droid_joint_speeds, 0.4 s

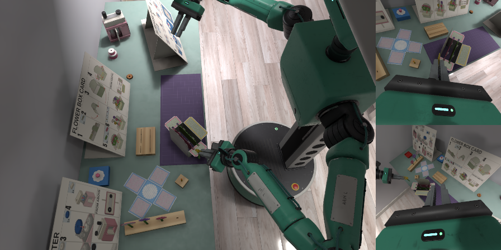R joints 70 57 -32 118 -91 80 11, 565 -229 1250, 55 56 -62, 72 -70 0, 13. L joints 105 62 -120 135 39 -38 -119, 521 166 992, 59 -47 -66, -62 -78 1, 3. Torso joints 640. Base. Camera 612 540 1989, -4 -45 -89, -99 14 -2

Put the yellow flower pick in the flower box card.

[0.00, 0.00, 0.00, 0.00, 0.00, 0.00, 0.00, 0.88, 0.12, -0.55, -0.09, -0.28, 0.35, 0.46, -0.35, 1.00, 0.001, 0.000, 0.000, 0.000]
